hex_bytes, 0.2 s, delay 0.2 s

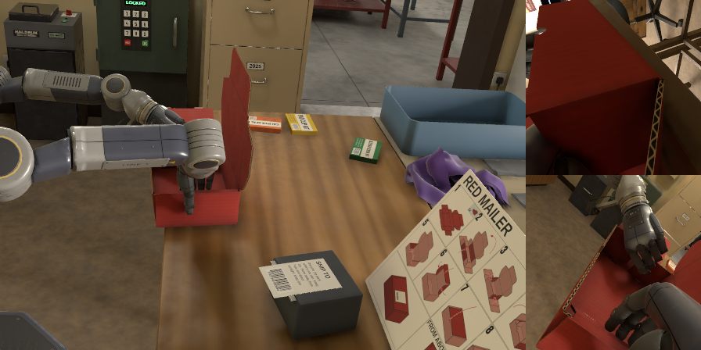R -91 623 994, 1 99 13, -19 -12 97, 34, tips 15 23 125, 21 73 126, 4 71 125, -13 70 122, -28 73 109. L -80 626 1220, 89 40 23, -25 0 97, 0, tips 16 -37 106, 20 -51 106, 7 -45 62, -10 -43 55, -22 -42 51. Base. Camera 675, 4 49 87, 100 -9 0

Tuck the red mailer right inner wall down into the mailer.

80180987191E7F27F5AC68008008008007EB800800800800800800800800800800800800800800800800FFF800800800800800800800800800800800800800800800800800800
